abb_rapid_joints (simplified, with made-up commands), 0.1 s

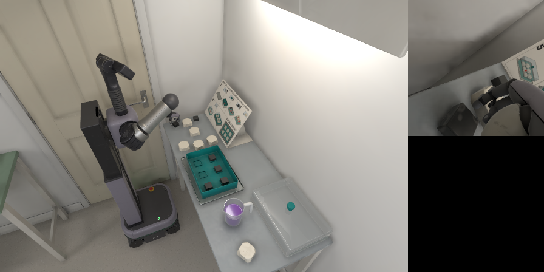R joints 120 -10 59 111 66 56 -65, 371 178 32, 0 -1 -100, 95 31 0, 35, tips 12 7 104, 13 71 105, 5 36 62, -8 34 55. Torso joints 749. Base. Camera 132 -1125 1099, 24 69 -68, 93 -36 -3
MoveAbsJ [120.2,-9.9,58.8,111.1,65.5,56.1,-64.6], v10, fine, tool0;
g_MoveTo 34.5;
Set_thumb [12.3,6.7,104.2];
Set_index [12.6,71.3,105.3];
Set_middle [5.4,36.3,62.0];
Set_ring [-8.3,33.8,55.1];
Set_torso [749.4];
Set_base [0.0,0.0,0.0];

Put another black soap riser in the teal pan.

MoveAbsJ [118.7,-10.8,57.5,110.7,63.4,56.2,-63.0], v100, fine, tool0;
g_MoveTo 34.7;
Set_thumb [12.8,6.5,104.2];
Set_index [12.1,71.6,105.3];
Set_middle [5.4,36.1,61.3];
Set_ring [-8.2,33.9,55.0];
Set_base [0.0,0.1,0.0];
